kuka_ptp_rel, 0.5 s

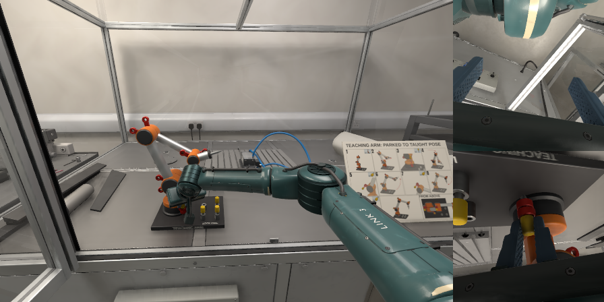R joints 92 26 -99 74 60 -56 57, 686 -130 78, 65 4 -76, -6 100 0, 15. L joints 17 141 49 112 -15 113 -133, 152 209 418, 2 11 -99, 11 99 11, 110. Torso joints 342. Base. Head -24 19. Camera 114 -39 463, 86 -39 -32, -41 -91 0

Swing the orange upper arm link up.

R: PTP_REL {A1 0.80, A2 0.73, A3 -0.43, A4 1.65, A5 0.06, A6 -0.44, A7 0.84}
R: GRIP(24.6)
L: PTP_REL {A1 0.07, A2 0.00, A3 0.02, A4 -0.02, A5 0.05, A6 0.05, A7 0.02}
